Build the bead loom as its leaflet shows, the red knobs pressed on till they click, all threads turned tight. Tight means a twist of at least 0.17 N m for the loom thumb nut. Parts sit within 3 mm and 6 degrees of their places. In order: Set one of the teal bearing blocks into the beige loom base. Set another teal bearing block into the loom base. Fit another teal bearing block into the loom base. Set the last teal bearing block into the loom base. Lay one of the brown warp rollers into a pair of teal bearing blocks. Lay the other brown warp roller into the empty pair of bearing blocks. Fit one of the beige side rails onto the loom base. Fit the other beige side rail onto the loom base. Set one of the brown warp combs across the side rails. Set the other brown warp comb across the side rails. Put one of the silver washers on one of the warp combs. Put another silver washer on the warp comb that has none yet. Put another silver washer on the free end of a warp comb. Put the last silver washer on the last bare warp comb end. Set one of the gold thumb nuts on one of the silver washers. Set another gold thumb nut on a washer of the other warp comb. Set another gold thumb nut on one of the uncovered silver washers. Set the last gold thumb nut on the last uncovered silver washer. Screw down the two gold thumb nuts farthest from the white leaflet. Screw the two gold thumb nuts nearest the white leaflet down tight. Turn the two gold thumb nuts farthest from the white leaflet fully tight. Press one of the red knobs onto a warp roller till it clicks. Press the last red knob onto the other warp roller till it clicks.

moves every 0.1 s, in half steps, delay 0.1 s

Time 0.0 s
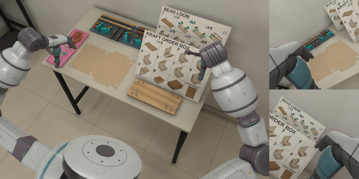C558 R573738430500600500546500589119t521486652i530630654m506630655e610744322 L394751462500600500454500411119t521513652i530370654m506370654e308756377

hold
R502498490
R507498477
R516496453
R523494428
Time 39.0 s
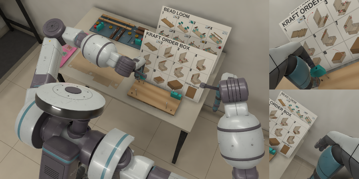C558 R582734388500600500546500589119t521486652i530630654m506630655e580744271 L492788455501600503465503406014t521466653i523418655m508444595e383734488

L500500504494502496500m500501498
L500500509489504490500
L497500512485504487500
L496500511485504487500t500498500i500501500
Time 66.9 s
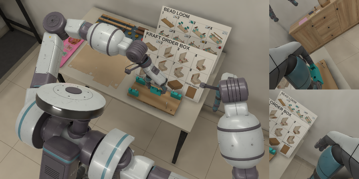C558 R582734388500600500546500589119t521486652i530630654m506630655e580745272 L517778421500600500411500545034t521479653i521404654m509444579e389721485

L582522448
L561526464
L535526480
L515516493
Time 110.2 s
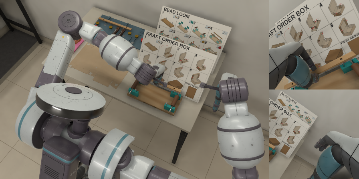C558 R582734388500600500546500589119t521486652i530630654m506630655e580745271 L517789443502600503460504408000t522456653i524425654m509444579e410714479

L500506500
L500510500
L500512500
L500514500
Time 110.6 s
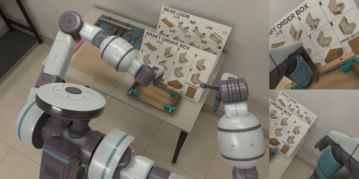C558 R582734388500600500546500589119t521486652i530630654m506630655e580745271 L517791443502600504461504408000t522456653i524425654m509444579e411715479

L500512500
L500512500
L500512500
L500510500
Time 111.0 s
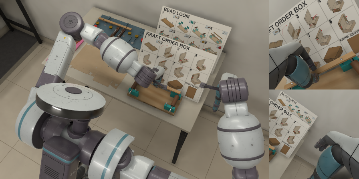C558 R582734388500600500546500589119t521486652i530630654m506630655e580745271 L517793443502600504461504408000t522456653i524425654m509444579e411716479

hold
hold
hold
L498504501
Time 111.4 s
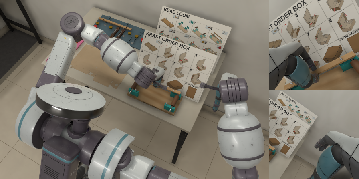C558 R582734388500600500546500589119t521486652i530630654m506630655e580745271 L517794443502600504461504408000t522456653i524425654m509444579e412717479

L498508501
L500514500
L500516500500502500500t502487496i501513496
L500514500t501496499i501504499
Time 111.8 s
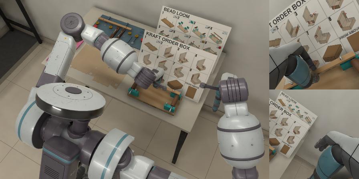C558 R582734388500600500546500589119t521486652i530630654m506630655e580745271 L517796443502600504460504408000t522456653i524425654m509444579e412718480

L500510500t500501500i501500500e500498500
Li500499500
Lt500501500
Li499500500
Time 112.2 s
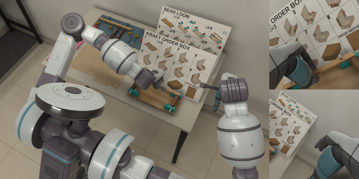C558 R581734388500600500546500589119t521486652i530630654m506630655e580745271 L517798443502600504460504409003t522457653i524423655m509444579e412718480

Lt500503500i500498500
Lt500507500i500495500m500501503
Lt500507500i500494500m500503505
Li499497500m500502509
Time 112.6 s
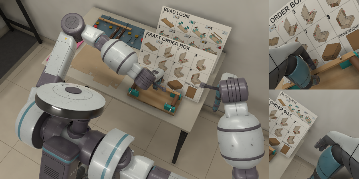C558 R582734388500600500546500589119t521486652i530630654m506630655e580745271 L517798443502600504460504409009t522462653i524420655m509445581e412718480

Li499500500m500500508
Lm499499507
Lm499499504
L498492501
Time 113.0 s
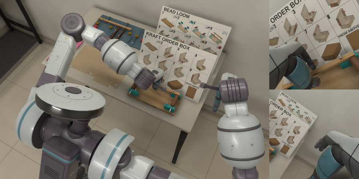C558 R582734388500600500546500589119t521486652i530630654m506630655e580745271 L517798443502600504460504409012t522465653i523418655m509447590e412718480

L498478501t499500500m500499502
L493456503499502498500t499497500i500504500
L488438508499504498500t500493500i501507500
L472438517498506501500t500491500i501507500e449468503
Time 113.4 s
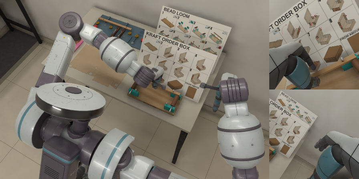C558 R582734388500600500546500589119t521486652i530630654m506630655e580745271 L516792443503600504459504409010t521464653i523420655m508446593e410717480

L457454526496506502500t500497499i500504499m500500499e433472506
L446488531496506502500t500502500i499500500m500501500
L445522534496506502500t500500501i500502500m500501500
L458540528497506503500t500498501i500503501
